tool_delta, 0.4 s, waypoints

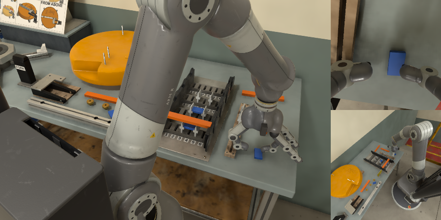R 278 651 607, 2 100 0, 98 -3 -19, 36, tips 0 -30 158, 30 125 157, 0 29 160, -30 124 157. Base. Camera 672, 0 63 78, 100 0 0

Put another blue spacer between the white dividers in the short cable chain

R500500490500500500493t500503500i500500500m500496500r500500500 B500500500
